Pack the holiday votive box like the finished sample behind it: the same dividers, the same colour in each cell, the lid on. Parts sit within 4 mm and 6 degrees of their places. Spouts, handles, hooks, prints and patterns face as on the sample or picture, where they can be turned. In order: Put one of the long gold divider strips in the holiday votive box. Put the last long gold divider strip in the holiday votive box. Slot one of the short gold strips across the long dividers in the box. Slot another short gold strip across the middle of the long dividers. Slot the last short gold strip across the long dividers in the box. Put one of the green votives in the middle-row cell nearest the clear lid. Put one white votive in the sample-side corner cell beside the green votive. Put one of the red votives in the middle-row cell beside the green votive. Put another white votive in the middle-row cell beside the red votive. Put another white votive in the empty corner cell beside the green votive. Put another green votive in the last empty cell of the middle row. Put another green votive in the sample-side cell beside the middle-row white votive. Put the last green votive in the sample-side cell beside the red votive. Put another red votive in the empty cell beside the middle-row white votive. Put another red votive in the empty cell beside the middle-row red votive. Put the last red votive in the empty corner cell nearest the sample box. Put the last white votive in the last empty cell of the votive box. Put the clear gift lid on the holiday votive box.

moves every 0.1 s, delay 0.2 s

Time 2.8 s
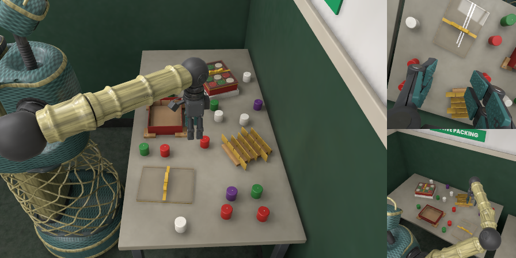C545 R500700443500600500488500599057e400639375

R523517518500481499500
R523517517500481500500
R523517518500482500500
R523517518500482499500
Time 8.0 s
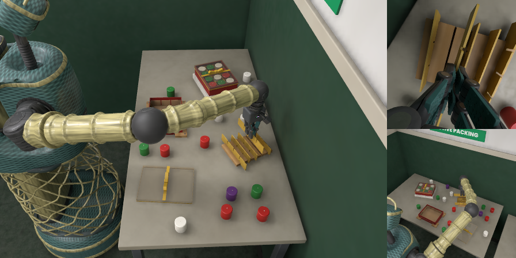C545 R562759498501600500409501458002e465682428

R450494524500506501500e488479489
R450496525500506501500e489482491
R449498525501507501500e490482494
R450498525501507501500e490482496
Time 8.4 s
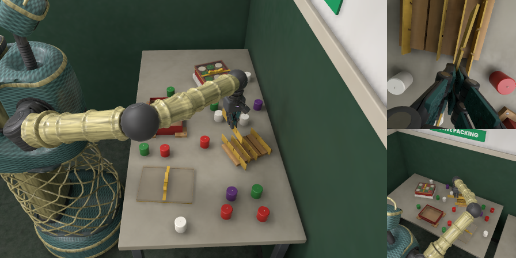C545 R541754507501600500406501467002e460672422

R450497524500506501500e491483499
R449498525500506501500e492483501
R449498525500506501500e492483503
R449498525500506501500e493483506
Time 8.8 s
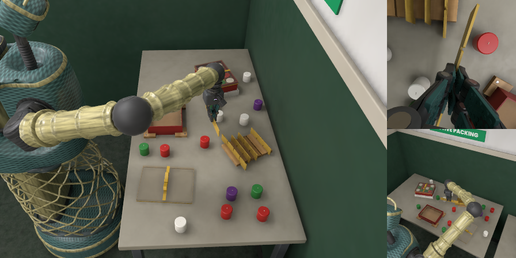C545 R519753518501600500403501476002e455664420

R450498525500507501500e493483508
R450498525501507501500e493483510
R449499525501506501500e494483512
R450501524500506501500e495484515
